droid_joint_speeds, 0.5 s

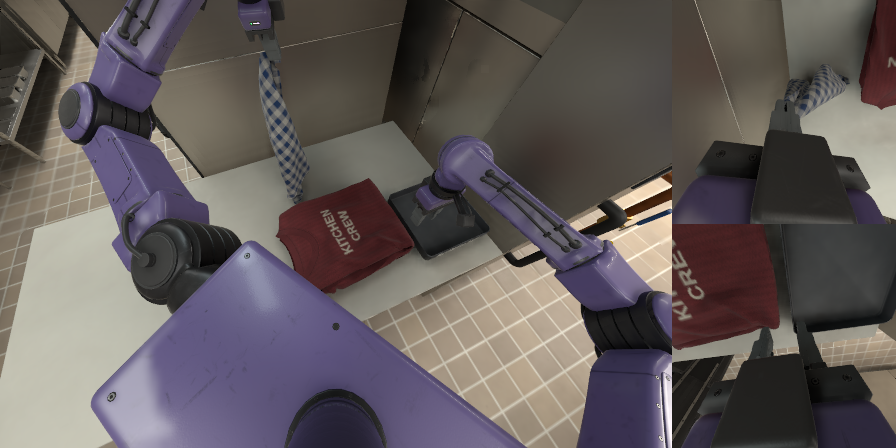R joints 80 14 98 88 -61 -116 51, 478 25 163, 0 0 -100, 87 -49 0, 36. L joints 113 80 100 99 -47 -136 15, 482 484 420, 33 20 -92, -71 -59 -38, 2. Torso joints 831. Base. Head 36 62. Camera 102 38 678, 38 28 -88, 59 -81 0

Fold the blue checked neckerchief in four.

[0.00, 0.00, 0.00, 0.00, 0.00, 0.00, 0.00, 0.61, 0.35, -0.02, -0.02, 0.01, 0.30, -0.46, 0.30, 1.00, 0.000, 0.000, 0.000, 0.000, 0.00, 0.00]
